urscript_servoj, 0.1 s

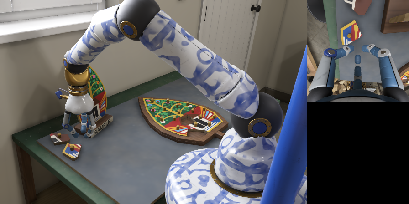R joints -32 50 -31 87 30 52 101, 576 103 92, -1 -1 -100, -34 -94 2, 23, tips 0 -19 147, 17 10 146, -17 9 147. Torso joints 509. Base. Camera -137 612 653, 56 -69 -45, -76 -65 6
servoj([-0.5596, 0.8787, -0.5457, 1.5157, 0.5173, 0.9070, 1.7675])
rq_move(214)
set_thumb([0.000, -0.019, 0.147])
set_index([0.017, 0.010, 0.146])
set_middle([-0.017, 0.009, 0.147])
set_torso([0.509])
set_base([0.000, 0.000, 0.0000])

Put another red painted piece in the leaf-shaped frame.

servoj([-0.5656, 0.9512, -0.5249, 1.4055, 0.5249, 0.9300, 1.7998])
set_index([0.017, 0.009, 0.146])
set_middle([-0.017, 0.010, 0.147])
